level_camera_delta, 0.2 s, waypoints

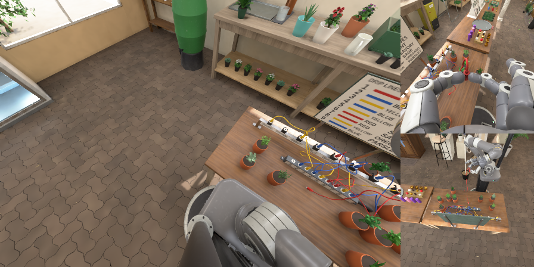R 569 326 4, 77 56 -31, -34 -5 -94, 6, tips 0 -17 159, 30 94 177, 0 12 162, -30 94 177. Base. Head 35 61. Camera 858, 0 87 49, 100 0 0

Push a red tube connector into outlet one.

R500500500500500500494t500509494i500499500m500488493r500500500 B500500500
